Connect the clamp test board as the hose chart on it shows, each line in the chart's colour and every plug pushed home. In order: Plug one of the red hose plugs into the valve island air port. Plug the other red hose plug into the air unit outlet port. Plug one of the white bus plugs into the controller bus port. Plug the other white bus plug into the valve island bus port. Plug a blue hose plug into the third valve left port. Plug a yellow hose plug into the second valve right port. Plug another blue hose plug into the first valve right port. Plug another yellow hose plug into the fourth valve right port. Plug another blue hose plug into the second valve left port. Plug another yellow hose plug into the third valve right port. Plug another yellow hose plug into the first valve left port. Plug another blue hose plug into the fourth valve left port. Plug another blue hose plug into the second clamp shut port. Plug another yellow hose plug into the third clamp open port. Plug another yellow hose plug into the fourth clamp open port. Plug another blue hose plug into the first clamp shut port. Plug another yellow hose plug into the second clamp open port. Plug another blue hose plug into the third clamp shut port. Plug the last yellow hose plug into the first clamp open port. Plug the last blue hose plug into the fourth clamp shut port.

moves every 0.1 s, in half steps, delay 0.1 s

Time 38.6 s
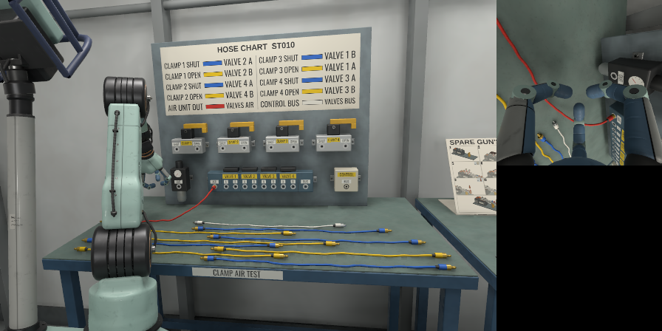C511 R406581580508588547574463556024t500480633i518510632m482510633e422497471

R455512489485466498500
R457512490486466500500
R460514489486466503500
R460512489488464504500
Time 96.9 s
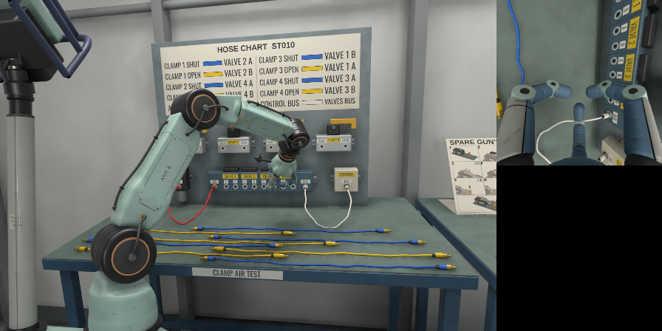C511 R519580553475579556556465575024t500480633i517510633m482510632e465507471

R439512488495462497500
R439512488496462500500
R436512489496462500500
R436512489495462497500
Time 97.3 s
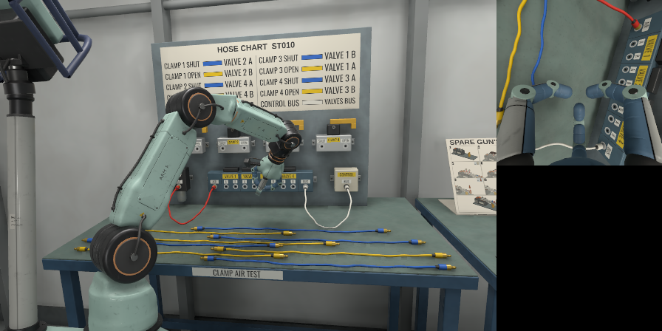C511 R505582550462581545532466589024t500480633i517510633m482510632e462506472

R436512489495462497500
R438510490497462498500
R438512490497464498500
R436512489497464498500
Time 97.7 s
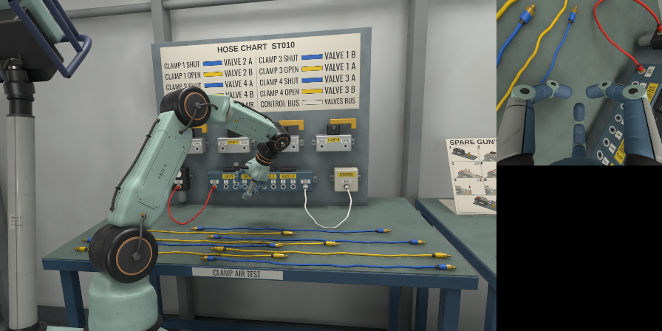C511 R490585548453583530504468595024t500480633i517510633m482510632e458506474

R436512489495462497500
R436512489495462497500
R436512489497462498500
R436514489497464498500
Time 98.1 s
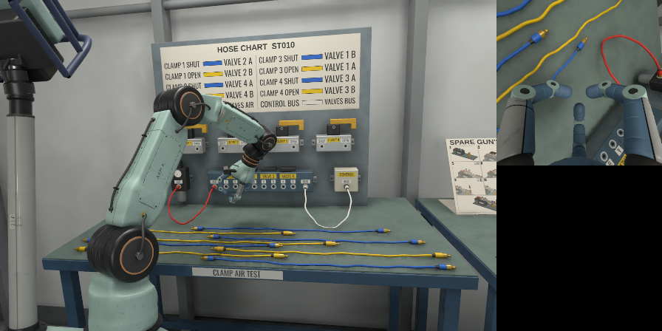C511 R476588545449585514477471593024t500480633i517510633m482510632e454505476

R436520489495464497500
R443540490497470498500
R452562494498480499500
R466568493498490499500
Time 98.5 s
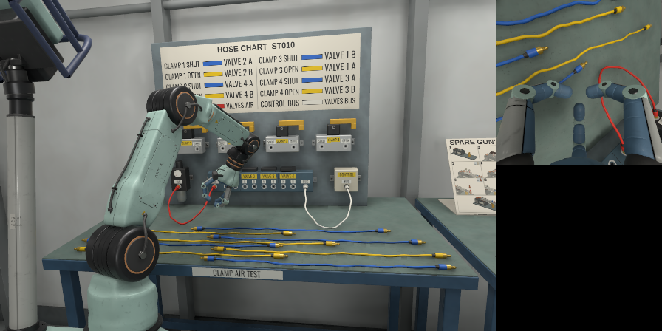C511 R463593543449586498453474585024t500480633i517510633m482510632e449505478

R483558497
R492542497
R496526500
R498512499
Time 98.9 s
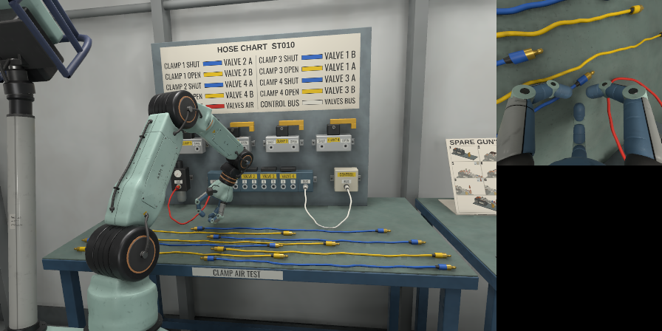C511 R458606542450586495449475582024t500480633i517510633m482510632e449507482

R500506500
hold
hold
hold
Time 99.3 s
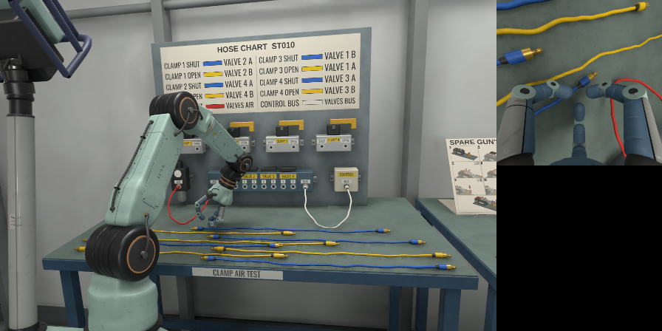C511 R457608542450586495449475582024t500480633i517510633m482510632e450508482

R498500499
R496504500
R493506500500502500500
R493508500500504500500
R493508500
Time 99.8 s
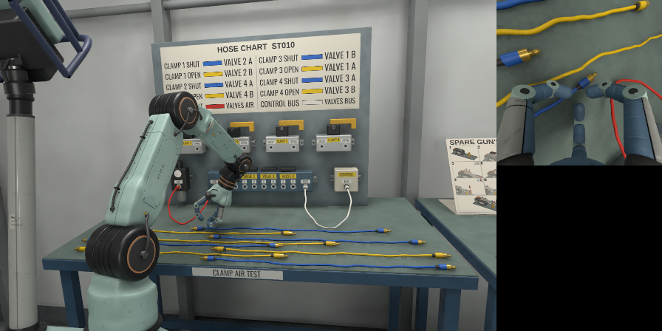C511 R456609542450586496450475583024t500480633i517510633m482510632e449508482

R493508500500502500500
R493508500500502500500
R491508499500502500500
R491508499500504500500
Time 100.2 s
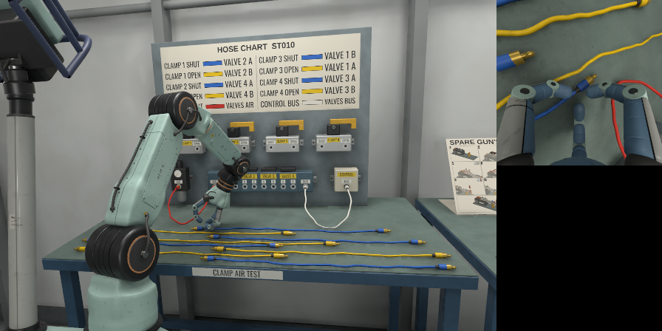C511 R455611542450586497452475584024t500480633i517510633m482510632e449508483

R493508500
R494510499501502498500
R496510500
R497508501
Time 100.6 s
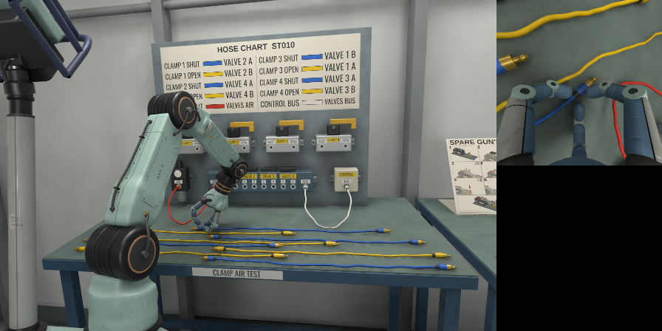C511 R453613542450587498453475585024t500480633i517510633m482510632e448508483

R499510502
R500500500
hold
Rt500500501
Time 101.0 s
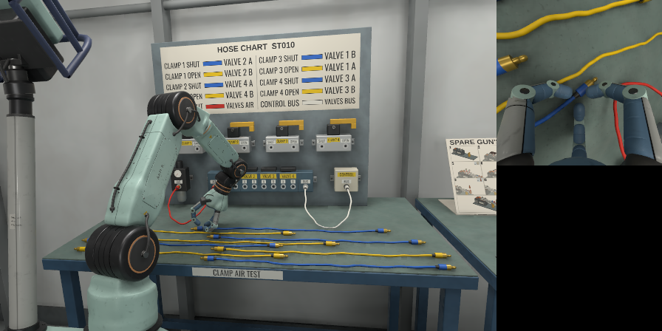C511 R453613542451587498453475585024t500480632i517510633m482510632e448508483

hold
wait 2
R499506502t500506500i495497500m504498500
R499512502
R499512502m504498500
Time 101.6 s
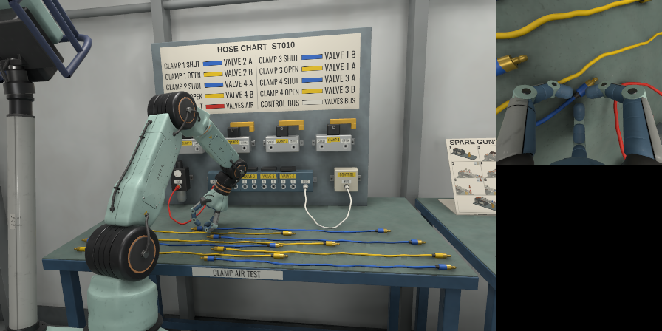C511 R453613542451587498453475585020t500483633i515509633m484509632e448508483

R499512502t500504500i495497500m504498500
R499514502t500504500m504498500
Rt500504500m504497500
Rt500501500i495497500m504497500
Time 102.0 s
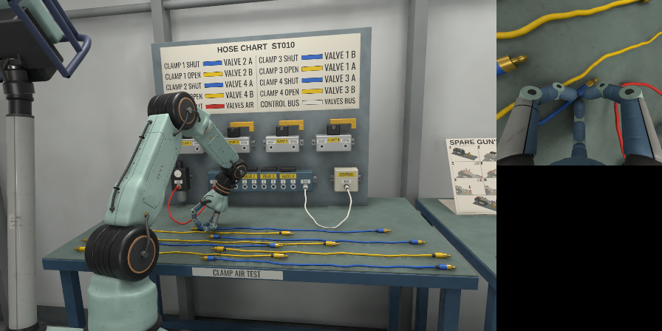C511 R453614542450587498453475585012t500488632i514509633m488507633e449508483

R499514502t500499500m504497500
Rm500500499
Rt500501499i497497498m503498497
R500504500t500506497i492495495m508496494
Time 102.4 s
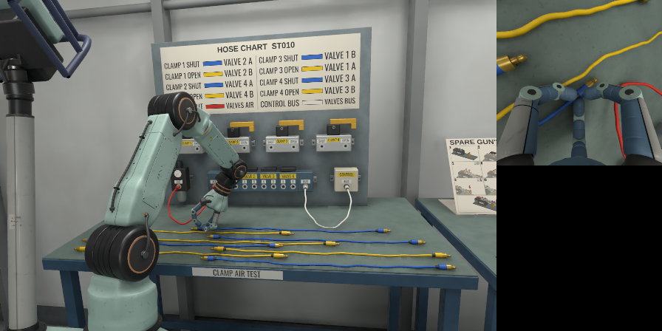C511 R453614542450587498453475585011t500487632i513509633m490506633e449508483

R500490500t500509494i488492491m513493490
R502474501t500510494i488492491m514492489
R504462500t500508495i494496496m511493491
R507452500t500506497i497499500m508493494
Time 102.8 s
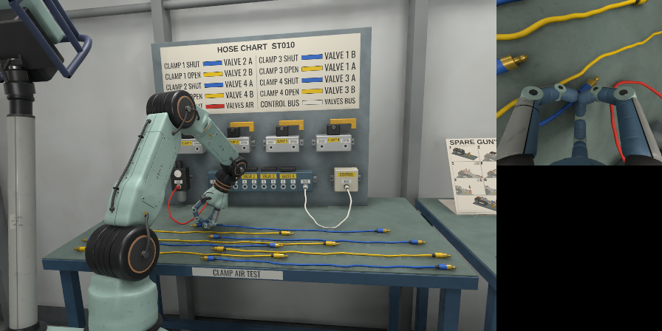C511 R453610542450587498453475585001t500490631i506503627m493506632e448507482

R511450502
R507468500t500506496m509493493
R503490499t500507496
hold
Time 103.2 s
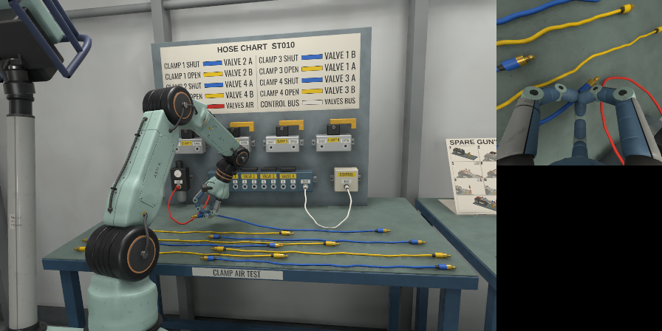C511 R455602542450587498453475585001t500490632i506503628m493506633e447504479

hold
Ri496498498m510492492
hold
R499500502
R498506511
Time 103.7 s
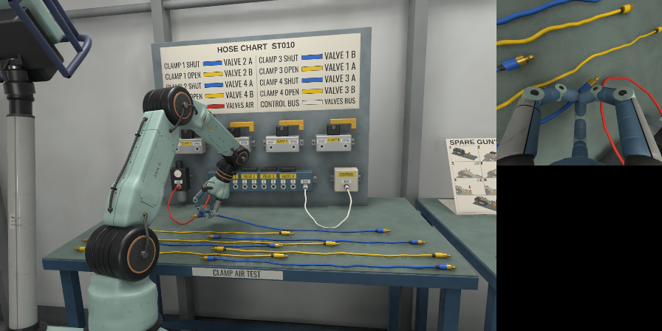C511 R455602542450587498453475585001t500491632i506503629m492507633e447504479

R495512523
R494518532499502502500
R493524534
R495526523
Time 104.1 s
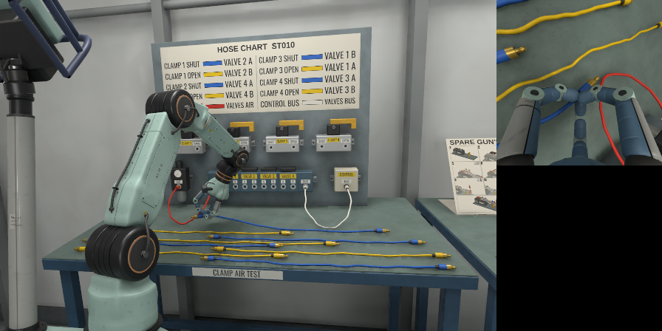C511 R454604546450586498454475585001t500491633i506503629m492507633e448507482

R498528511
R501528503
R500524500
R500520500
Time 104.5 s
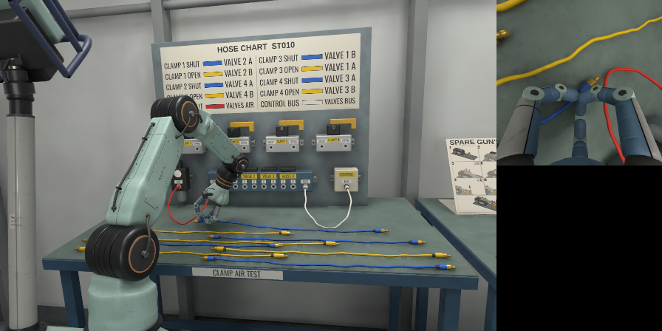C511 R454610549450586498454475585001t500491633i506503629m492507633e449510486

R500514500t500507495m510492492
R500508500t500502497i500500499m505495495
Rt500495500i507504503m496500498
Rt500490500i511507504m491503499
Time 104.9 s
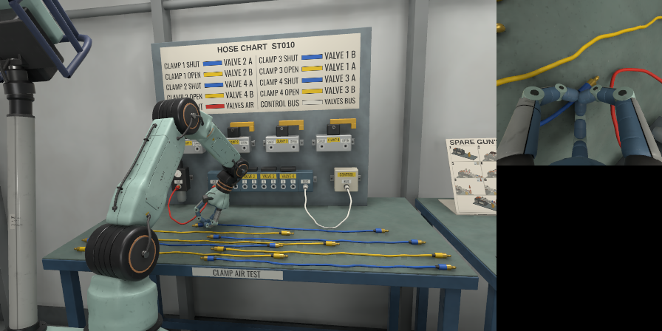C511 R454613549450586498454475585001t500490633i506503629m492506633e450512487

Rt500490501i512507505m490504500
Ri508505502
Rt500498500i503502501
Rm499501500
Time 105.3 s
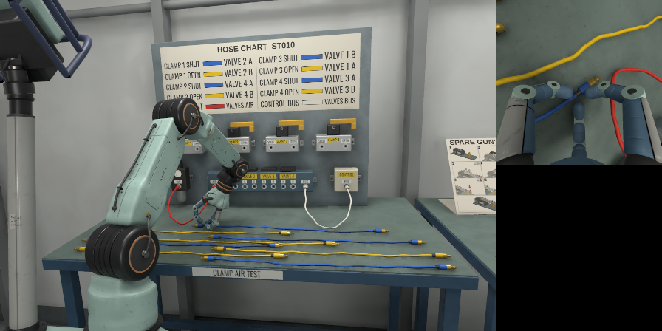C511 R454613549450586498454475585023t500480633i517510633m484509632e450512487

R500498500
R500494500
R500488500
R503482499
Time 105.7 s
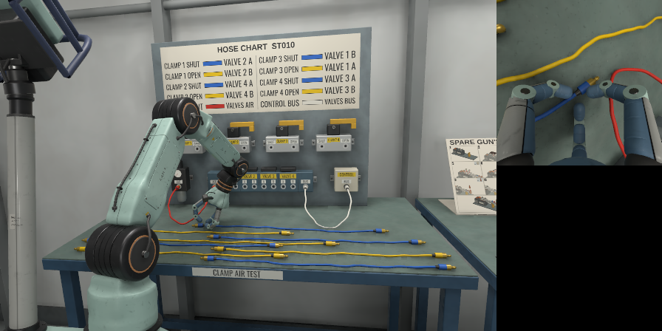C511 R454613549450586498454475585024t500480633i518510633m483510633e450511487

R507480500
R513484501
R518490502
R519494500
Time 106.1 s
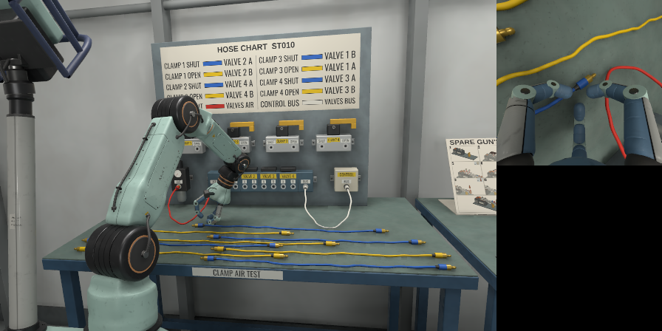C511 R456609550450586498454475585024t500480633i518510633m483510632e450510486

R513496501
R506498501
hold
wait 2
R497502501
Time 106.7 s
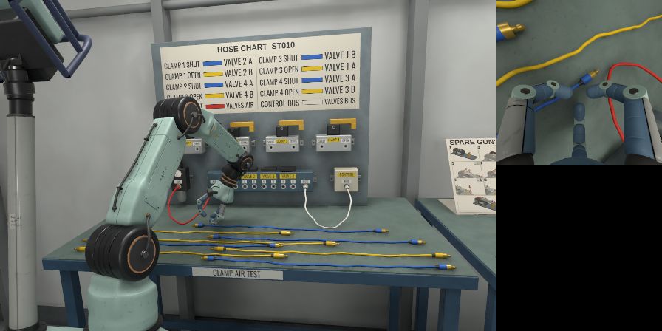C511 R458608550450586498454475585024t500480633i518510633m483510632e451511486

R494506499500502500500
R491508499500504500500
R491508499500504500500
R491508499500504500500
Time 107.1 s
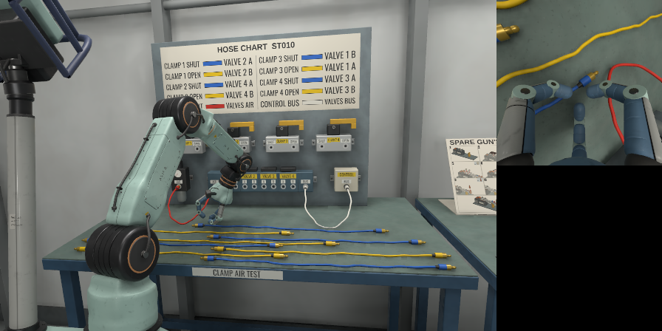C511 R457609550450586499456475586024t500480633i518510633m483510632e451511486

R491508499500504500500
R493506500500504500500
R493506500500504500500
R492508497
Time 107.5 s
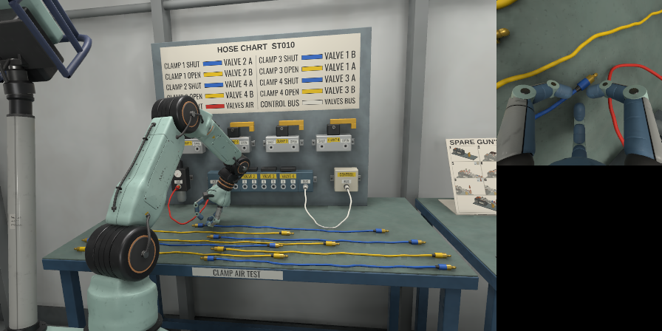C511 R455611550450586501458475587024t500480633i518510633m483510632e450510486

R492508497500502500500
R493508500501504498500
R494510501
R497510501
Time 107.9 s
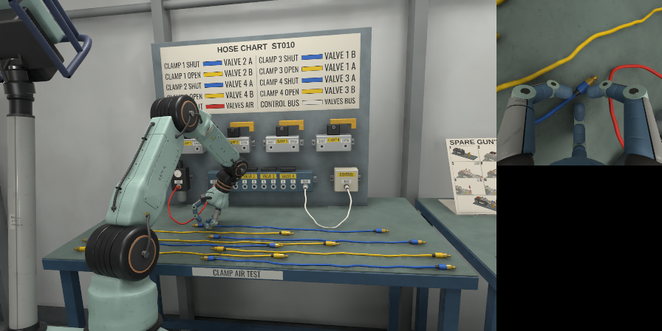C511 R453613549450587502460475588024t500480633i518510633m483510632e449510486

R500510500
R500508500
R500500500
hold
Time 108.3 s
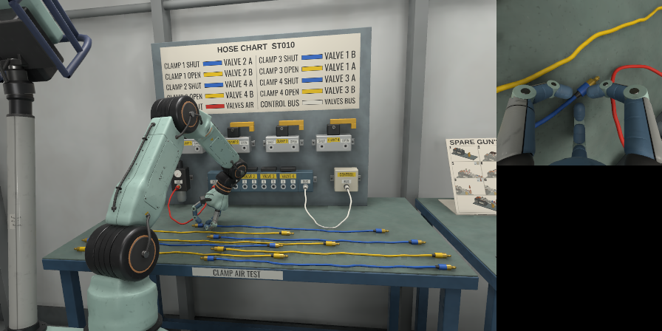C511 R453614549450587502460475588024t500480632i518510633m483510632e449510486

hold
hold
hold
hold
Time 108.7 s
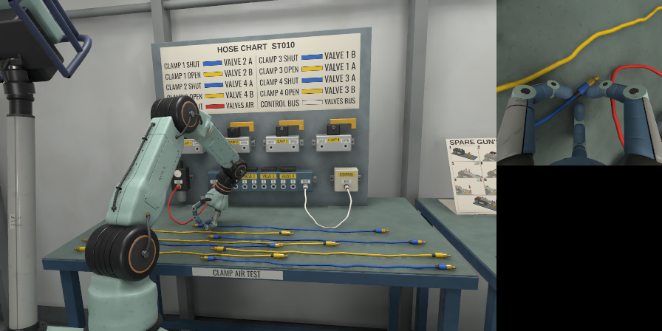C511 R453614549450587502460475588024t500480632i518510633m483510632e449510486

R500506500t500503500i496498499m503498500
R500510500t500505500i495497500m504497500
R500512500i496497500
R500514500t500504500m504497500
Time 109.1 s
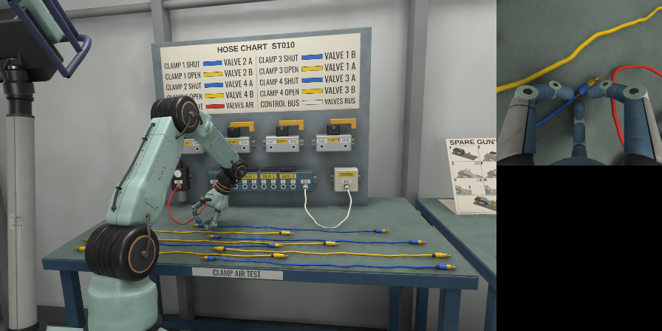C511 R453614549450587502460475588020t500484632i518510632m485509633e449510486

R500516500t500504500m504498500
R500516500m504498500
R500516500t500504500i500500501m504498500
Rt500499500m504498500
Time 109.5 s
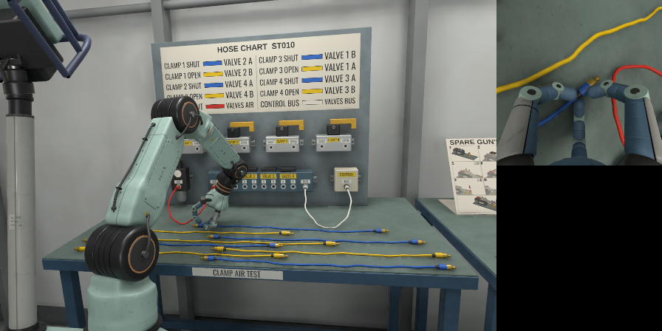C511 R453614549450586502460475588015t500487633i519511632m489506633e450511486

Ri500500501m504498500
R498512503500500500500i500500501m505497500
R499504502t500499501i501500501m501500500
R500492500t500503499i496498499m505497496
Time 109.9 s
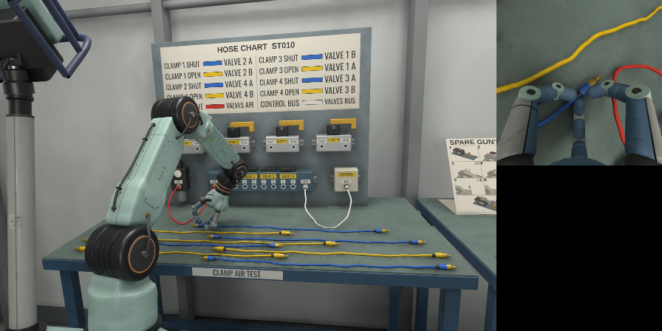C511 R453615549450587502461475589013t500487632i519511632m492504633e450511486

R500476500t500505498i495497498m506497495
R503460499
R509450501m505497496
R512450500
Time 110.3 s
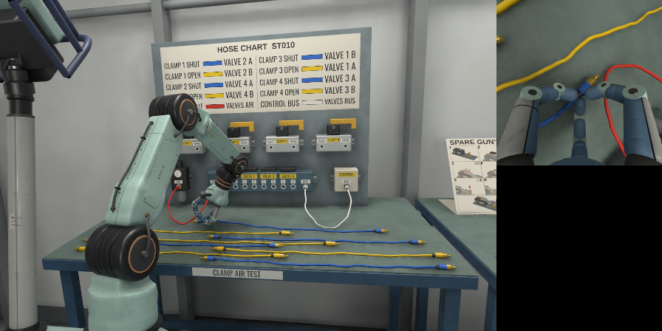C511 R454608549450587502461475588009t500488632i515509630m493505633e449509484

R507468500
R503490499m505496496
hold
hold
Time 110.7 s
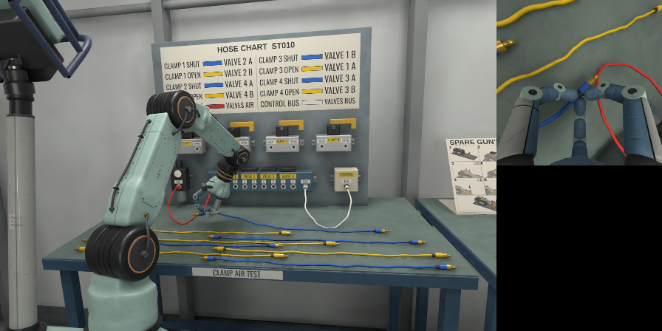C511 R455603549450587502460475588009t500489632i515508630m493505633e448507482

R505494503500508500500
R512486507502518501500
R521480511502526501500
R527476514502534501500
